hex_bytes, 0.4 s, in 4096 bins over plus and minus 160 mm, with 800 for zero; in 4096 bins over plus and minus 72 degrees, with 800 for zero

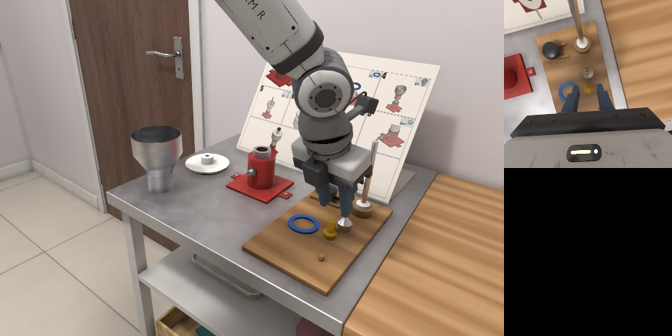R 148 310 496, 26 94 24, 67 0 -74, 32. Camera 1241, 1 45 89, 100 -3 0

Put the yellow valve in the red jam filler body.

7A17F78EA800800800B49
